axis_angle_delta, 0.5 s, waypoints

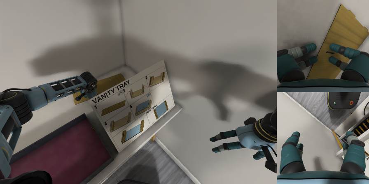R 315 -300 172, 0 0 -100, 0 100 0, 112, tips 19 -66 131, 19 66 131, -19 66 131, -19 -66 131. L 557 410 0, 16 32 -93, 42 83 36, 27, tips 19 22 109, 19 -21 109, -19 -21 109, -19 22 109. Base. Head 10 49. Camera 130 13 619, 65 11 -75, 17 -99 0

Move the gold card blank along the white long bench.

right position: 0.0 0.0 0.0; thumb: 0.0 0.0 0.0; index: 0.0 0.0 0.0; middle: 0.0 0.0 0.0; ring: 0.0 0.0 0.0
left position: 0.9 1.0 -0.1; rotation: 0.92 0.14 0.36 0.1; gripper: 2.7; thumb: 0.0 0.0 0.0; index: 0.0 -0.1 0.0; middle: 0.0 -0.1 0.0; ring: 0.0 0.0 0.0
base: 0.0 0.0 0.0
